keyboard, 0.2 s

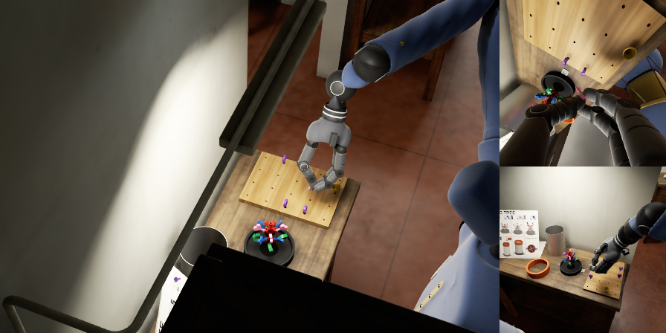R 196 1533 1195, -18 86 -48, 97 22 3, 0, tips 0 -7 175, 15 10 178, -15 2 175. Camera 1655, 1 78 63, 100 -2 0

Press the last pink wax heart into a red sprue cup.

> a10 r8 s4 i5 q14 j7
